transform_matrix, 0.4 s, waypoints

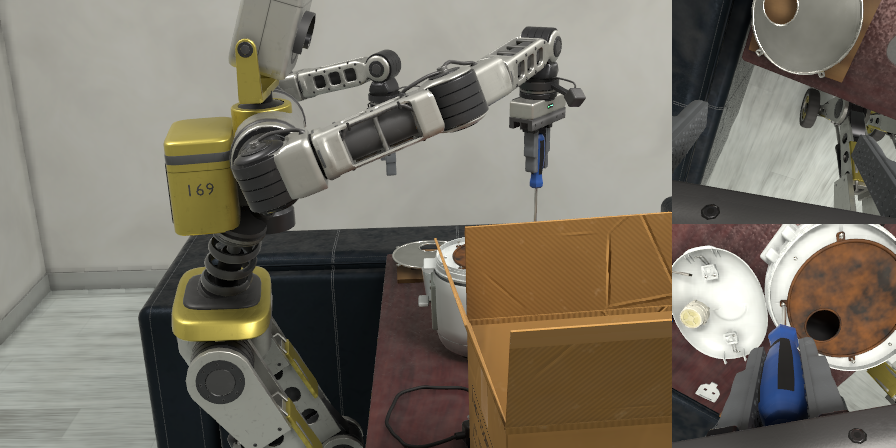R 515 12 326, -2 2 -100, -71 -70 0, 24. L 287 391 241, 0 0 -100, 0 -100 0, 110. Base. Camera 97 -1621 817, 3 94 -33, 100 -6 -7
right matrix: 0.701 -0.713 -0.017 0.515 -0.712 -0.702 0.019 0.012 -0.025 -0.001 -1.000 0.326; gripper: 0.024
left matrix: 1.000 0.001 0.000 0.287 0.001 -1.000 0.000 0.391 0.000 0.000 -1.000 0.241; gripper: 0.110
base: 0.000 0.000 0.000

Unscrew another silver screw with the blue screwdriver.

right matrix: -0.137 -0.990 -0.023 0.516 -0.991 0.136 0.012 0.013 -0.009 0.024 -1.000 0.325; gripper: 0.000
